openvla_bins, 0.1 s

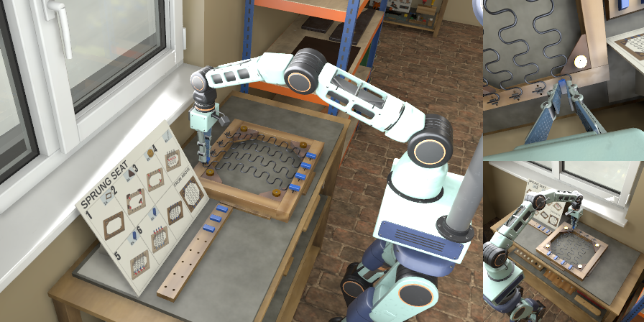R -124 -22 1642, -5 80 60, -38 54 -75, 15. Base. Camera 1070, 5 -80 -60

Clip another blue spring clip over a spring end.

128 130 129 128 128 128 15 128 128 128
